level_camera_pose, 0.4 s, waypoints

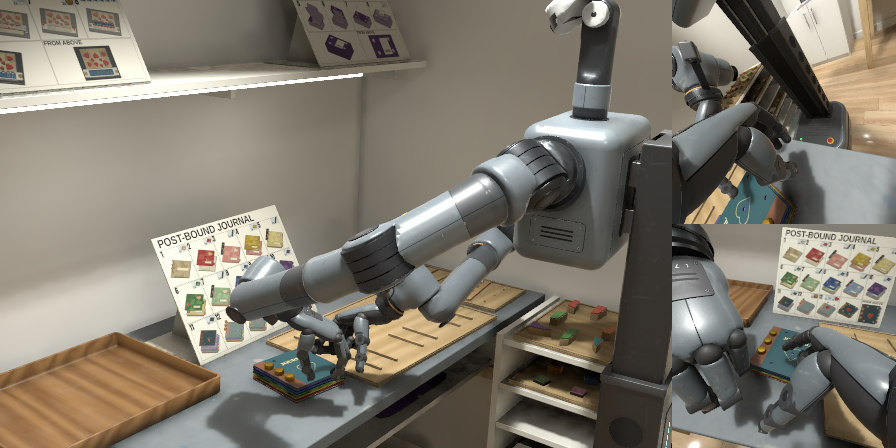R 26 719 1541, -34 86 -38, -70 3 71, 71, tips 17 -13 122, 29 105 123, 6 44 75, -13 41 66. L -6 712 1455, 5 100 0, -99 5 -13, 29, tips 17 -24 124, 26 -70 125, 6 -70 124, -13 -40 67. Base. Camera 806, 1 27 96, 100 -3 0
R507680635466586462430503571071t500500500i500500500m500500500r500500500 L499678614505600500401505487029t500500500i500500500m500500500r500500500 B500500500

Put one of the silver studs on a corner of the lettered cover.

R505681636466586462430504571071i500499500m500500499 L497679615506600500401506487030i501499500m500500501r500500499 B502500498
